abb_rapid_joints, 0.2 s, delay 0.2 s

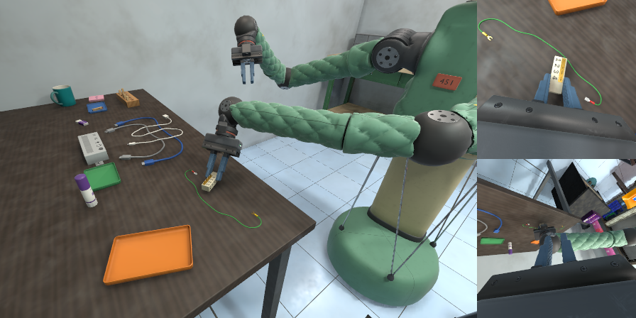R joints -14 66 41 122 -77 85 -19, 561 -551 238, 43 54 -72, -70 71 11, 18. L joints 79 -20 -91 56 -141 94 102, 839 -404 29, 60 28 -75, 43 -90 1, 24. Torso joints 579. Camera 1161 52 454, -57 -61 -55, -74 67 1
T_ROB_R: MoveAbsJ [-14.0,66.0,40.9,121.7,-76.6,84.9,-18.7], vmax, fine, tool0;
T_ROB_R: g_MoveTo 17.5;
T_ROB_L: MoveAbsJ [79.0,-20.2,-91.4,56.1,-141.2,94.5,102.1], vmax, fine, tool0;
T_ROB_L: g_MoveTo 23.9;
Set_torso [578.6];

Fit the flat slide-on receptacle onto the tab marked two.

T_ROB_R: MoveAbsJ [-12.3,74.5,30.8,118.0,-75.9,80.2,-26.7], vmax, fine, tool0;
T_ROB_L: MoveAbsJ [80.6,-14.0,-88.4,65.5,-139.0,91.4,98.7], vmax, fine, tool0;
T_ROB_L: g_MoveTo 0.0;
